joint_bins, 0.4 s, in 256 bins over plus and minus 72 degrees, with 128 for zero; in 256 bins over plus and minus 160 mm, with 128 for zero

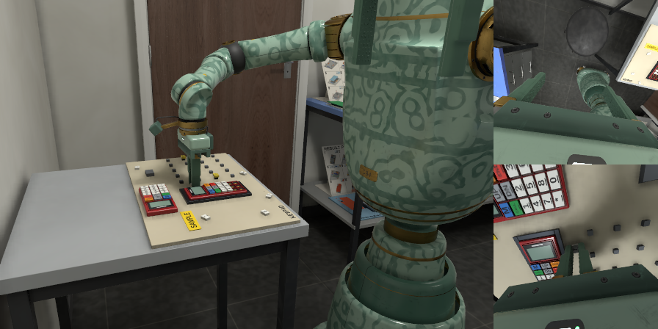R joints 85 43 -94 98 -131 94 26, 499 -212 23, 0 0 -100, 4 -100 0, 12. L joints -4 136 22 104 164 -99 56, 431 345 350, 0 0 -100, 0 -100 0, 110. Torso joints 281. Base. Camera 720 652 372, -36 -87 -33, -93 38 2

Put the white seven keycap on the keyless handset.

132 129 129 131 129 132 129 20 128 128 128 128 128 128 128 255 128 128 128 128
